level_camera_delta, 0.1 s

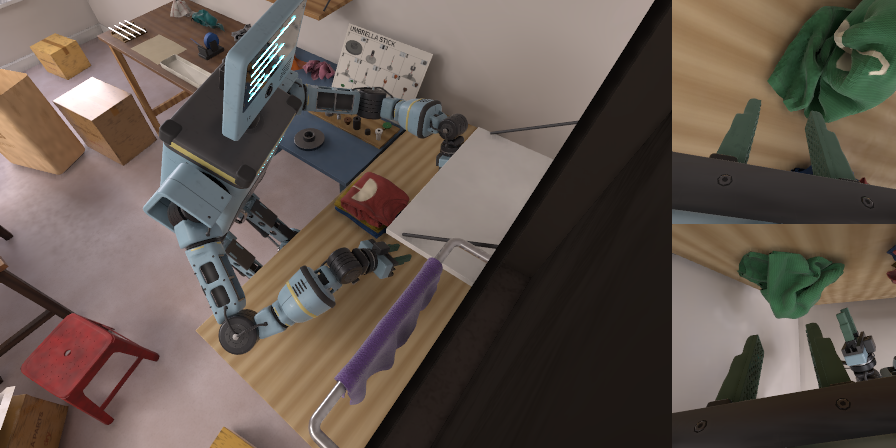R 151 920 552, 78 45 44, -56 17 81, 40. L 350 971 840, 7 92 -39, -50 -30 -81, 42. Base. Camera 1854, -3 81 58, 100 4 0

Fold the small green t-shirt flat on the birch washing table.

R500500500 L506500502495484505499
